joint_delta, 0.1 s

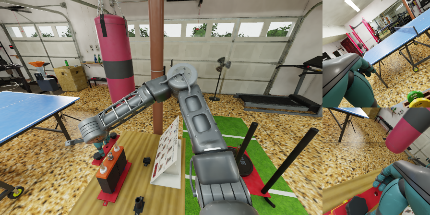R joints -17 128 6 114 80 -69 107, 488 -480 332, 0 0 -100, 43 -90 0, 56, tips 16 11 125, 24 82 125, 7 82 125, -10 40 66. L joints -9 76 18 137 45 -61 48, 498 339 365, 39 -1 -92, -92 0 -39, 96, tips 15 12 123, 21 -106 124, 4 -106 125, -13 -107 122. Torso joints 372. Base. Head -85 30. Camera 167 -91 801, 7 -86 -50, -100 -9 0

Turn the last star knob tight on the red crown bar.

R481516523507509494529514t518486497i500500500m500500500r500500500 L502503498499500501502500 B500500500 E501500
